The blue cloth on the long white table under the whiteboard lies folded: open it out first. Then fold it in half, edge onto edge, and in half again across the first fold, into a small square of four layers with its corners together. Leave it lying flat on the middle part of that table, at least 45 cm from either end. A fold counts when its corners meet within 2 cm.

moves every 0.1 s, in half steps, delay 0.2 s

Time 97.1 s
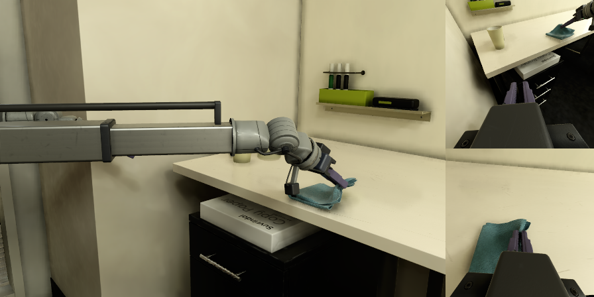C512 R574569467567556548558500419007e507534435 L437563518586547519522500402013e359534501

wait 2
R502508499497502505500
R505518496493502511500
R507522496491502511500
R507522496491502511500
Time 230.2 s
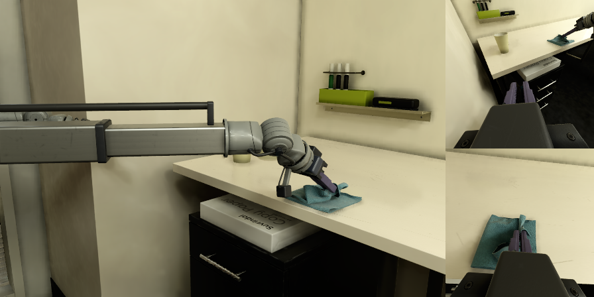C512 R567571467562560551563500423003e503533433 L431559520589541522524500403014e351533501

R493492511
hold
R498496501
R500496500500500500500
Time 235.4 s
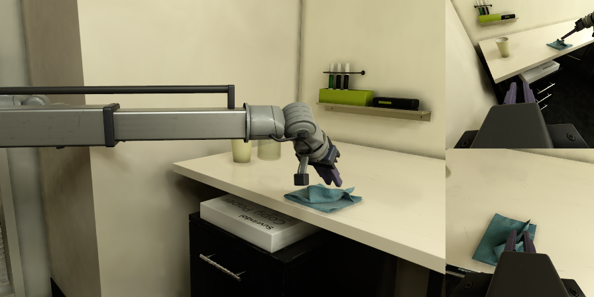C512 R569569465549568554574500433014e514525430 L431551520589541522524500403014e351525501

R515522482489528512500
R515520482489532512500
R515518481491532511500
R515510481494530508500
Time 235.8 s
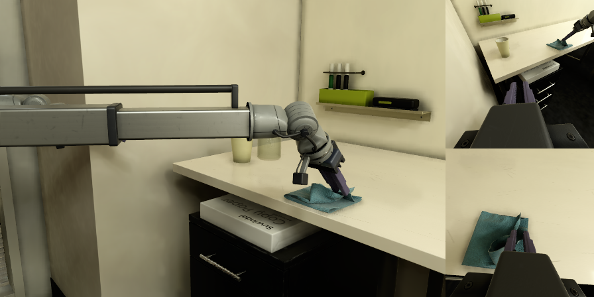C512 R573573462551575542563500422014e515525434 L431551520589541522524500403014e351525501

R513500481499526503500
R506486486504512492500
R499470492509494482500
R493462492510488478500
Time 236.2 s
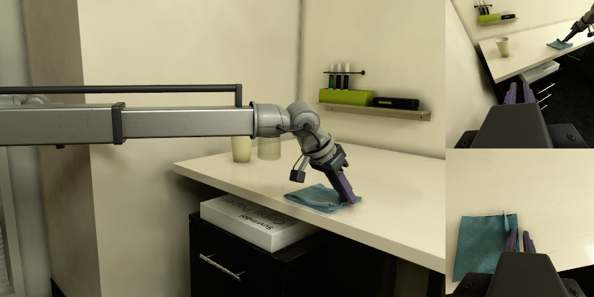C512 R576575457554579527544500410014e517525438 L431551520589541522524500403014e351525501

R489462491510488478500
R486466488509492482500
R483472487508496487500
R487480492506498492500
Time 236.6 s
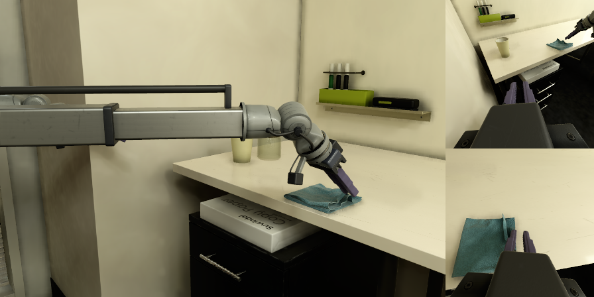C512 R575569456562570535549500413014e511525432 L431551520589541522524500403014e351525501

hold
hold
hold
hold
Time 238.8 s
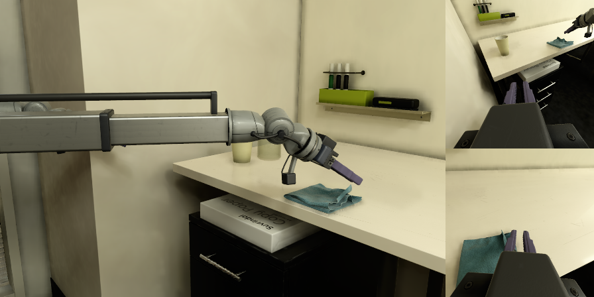C512 R579565459579556527532500405014e505529439 L431556520589541522524500403014e351529500

hold
R498496501
hold
hold
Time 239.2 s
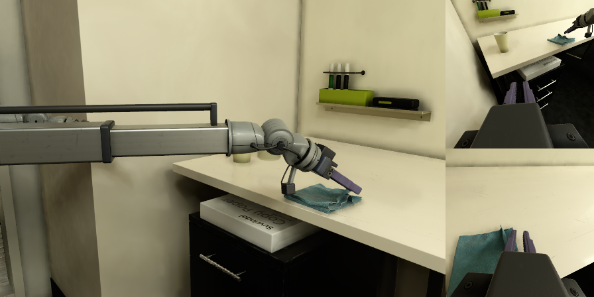C512 R579570459579555527532500405014e505535439 L431560520589541522524500403014e351535501

R501502502499500503500
R501508504497500505500
R499512504496500508500
R498514501497500509500
R496514499497500509500
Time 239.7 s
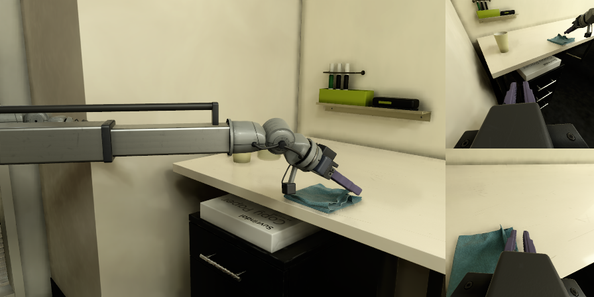C512 R579571459577558526532500405014e506534440 L431560520589541522524500403014e351534501

R497512499498500507500
R496510499498500507500
R497508499498500507500
R498506501497500505500
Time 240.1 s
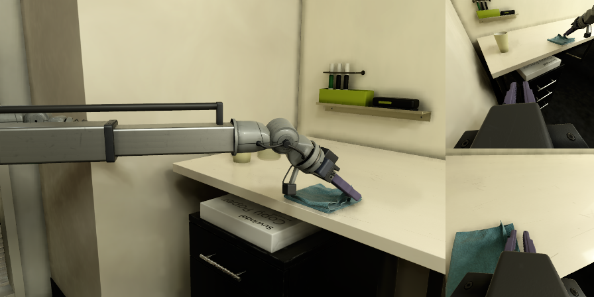C512 R579574459573563525532500405014e508534441 L431560520589541522524500403014e351534501

R500504500497500505500
R499502503
hold
hold
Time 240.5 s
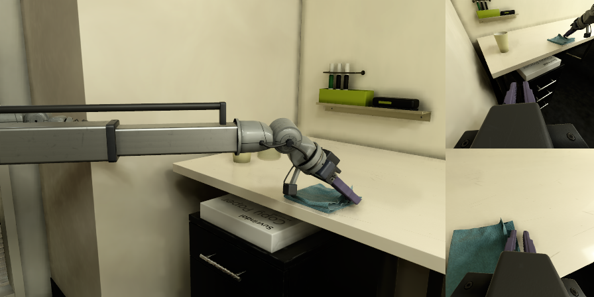C512 R579576459571566524532500405014e509534441 L431560520589541522524500403014e351534501

hold
R495496497
R494496494
R491496492
R491498492
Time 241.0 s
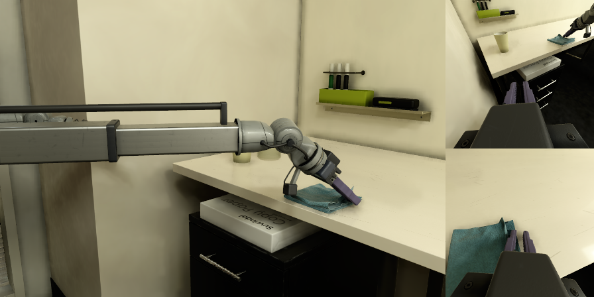C512 R579577459571567524532500405014e509534441 L431560520589541522524500403014e351534501

R489498493
R489498491
R491496492
R492496494
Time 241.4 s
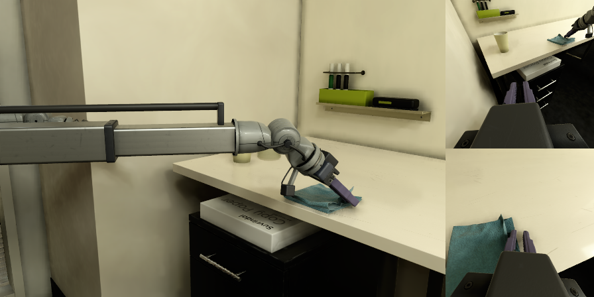C512 R577577457570567524532500405014e508534440 L431560520589541522524500403014e351534501

R492498496
R494498496
hold
hold
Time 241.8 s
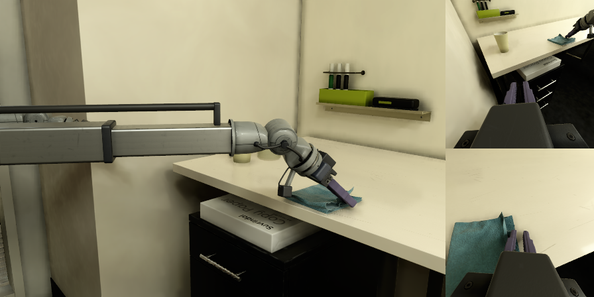C512 R575577456570567524532500405014e506534438 L431560520589541522524500403014e351534501

R498496501
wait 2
R503498503
R507498508
R510498511
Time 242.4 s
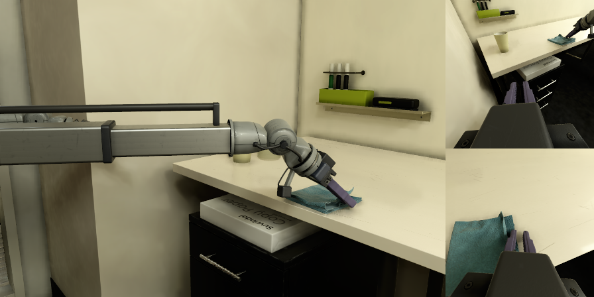C512 R575577455571567524532500405014e506534438 L431560520589541522524500403014e351534501

R509496510
R507496508
R504498507500500500500
R504498505
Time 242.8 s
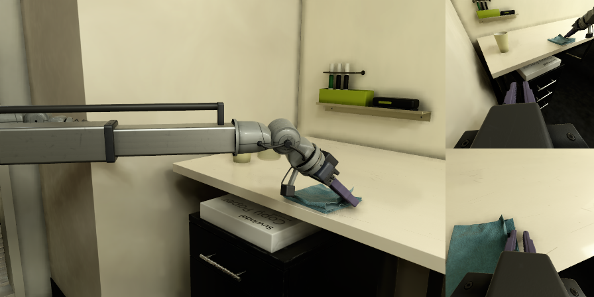C512 R577577457571567524532500405014e508534439 L431560520589541522524500403014e351534501

hold
R498496501
hold
hold
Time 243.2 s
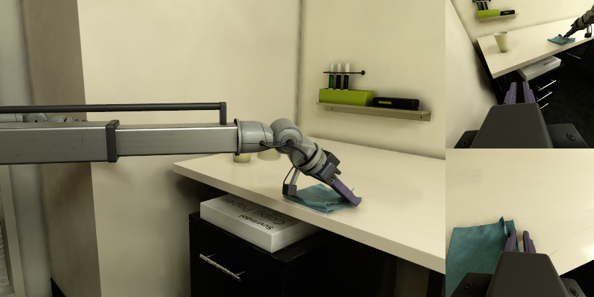C512 R578577458570567524532500405014e509534440 L431560520589541522524500403014e351534501

hold
R499486503503498495508
R499478504505494488500
R504476511503486489500
R511482522502480493500
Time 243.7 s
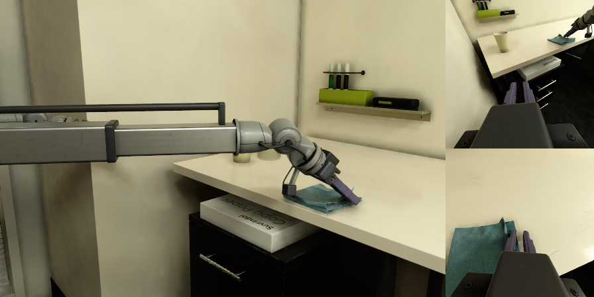C512 R578575458572565525533500406014e509534440 L431560520589541522524500403014e351534501

R515496527500478500500
R512506525497482505500
R507510515496490508500
R499512504496498508500
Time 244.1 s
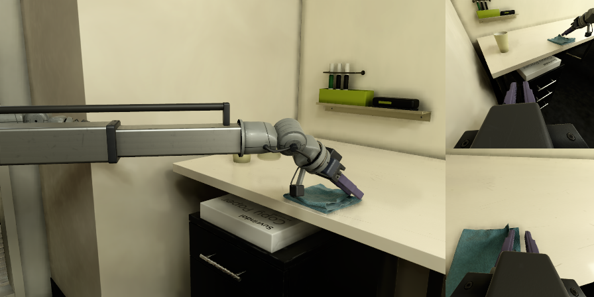C512 R581574463569563536547500412022e513534438 L431560520589541522524500403014e351534501

R496512499496500508500
R496508501496500506500
R498504501
hold
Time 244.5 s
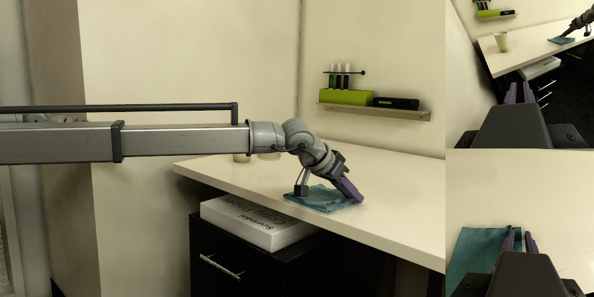C512 R581577464565567535548500412022e515534439 L431560520589541522524500403014e351534501

hold
R497498499500500500497
hold
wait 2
R500496500500500500497
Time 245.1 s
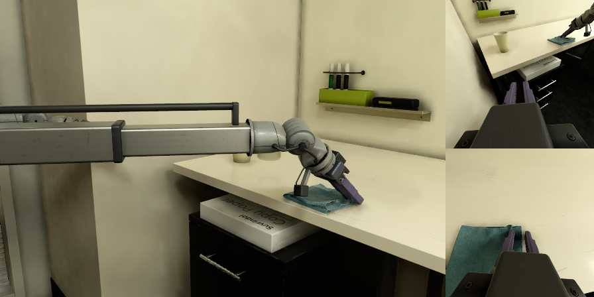C512 R581577463564568535548499412019e515534439 L431560520589541522524500403014e351534501

hold
R500498500500500500497
hold
R498496501500500500497
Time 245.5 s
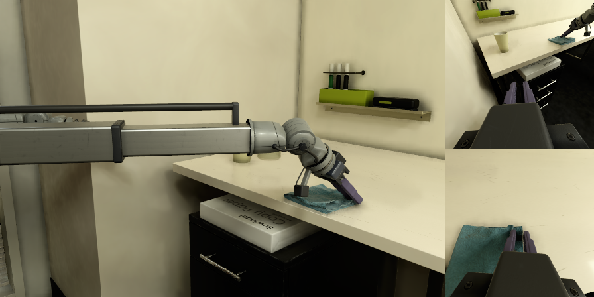C512 R581577463564568535548500412013e516534439 L431560520589541522524500403014e351534501

hold
R498496501500500500497
hold
hold
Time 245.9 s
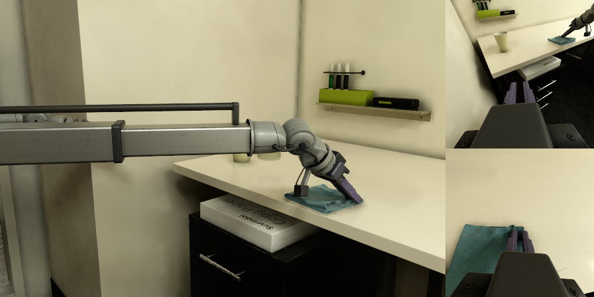C512 R581577463564568535548500412006e516534439 L431560520589541522524500403014e351534501

R501498502500500500497
hold
hold
hold
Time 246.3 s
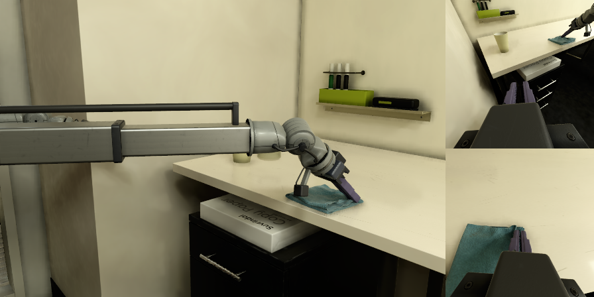C512 R581577464564568535548500412002e516534439 L431560520589541522524500403014e351534501

R501490502501500496500
R503482503503500491508
R508474506506500487500
R511472509506500487500
R513480513506500492500
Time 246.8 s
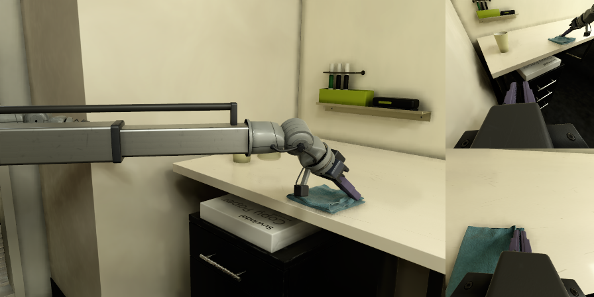C512 R581575464567565536548500412002e515534439 L431560520589541522524500403014e351534501

R513488515503502495500
R512494511
R511498509500502500500
R506498504
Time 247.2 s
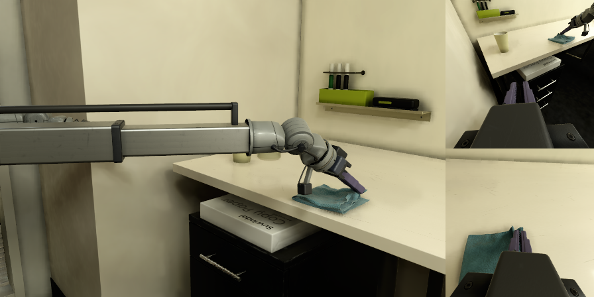C512 R584572466571560538547500412003e515534440 L431560520589541522524500403014e351534501

hold
hold
hold
R502498499500506500500
R506498500500514500500
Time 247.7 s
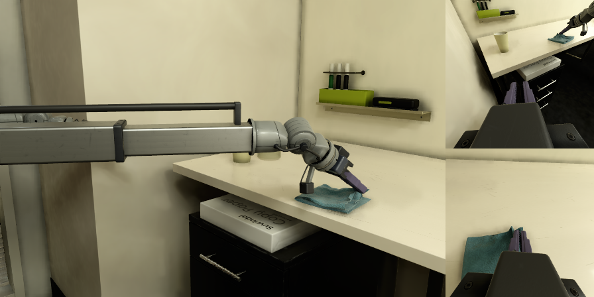C512 R586573467571560537547500412003e517534441 L431560520589541522524500403014e351534501

R507496502500516500500
R504496501500514500500
hold
hold
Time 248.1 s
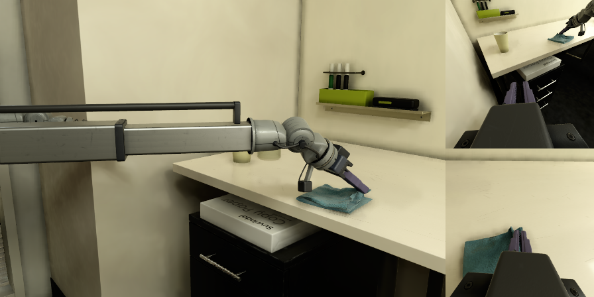C512 R587573467574560530538500407003e516534445 L431560520589541522524500403014e351534501

hold
R498500501 L498502501
R498512501e501516502 L498512501e500516500
R498522501e501526502 L498522501e500526500
R498522501e501526502 L500524500e500526500
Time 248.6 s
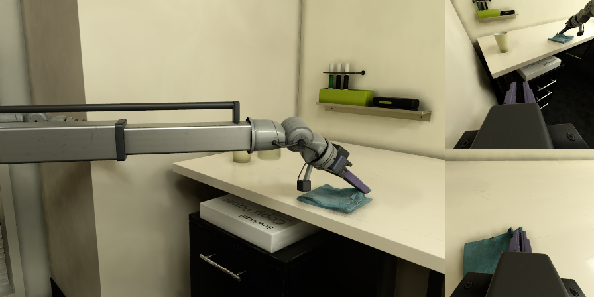C512 R587573467574560530537500407003e516536445 L431561520589541522524500403014e351536501

R498510501
hold
hold
hold
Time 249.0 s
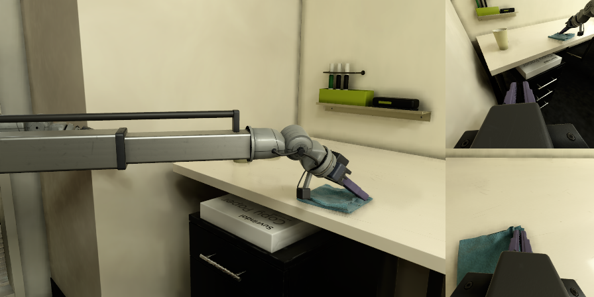C512 R587577467574560530537500407003e516539445 L431565520589541521524500403014e352539501

R500498500500500500513
hold
hold
hold
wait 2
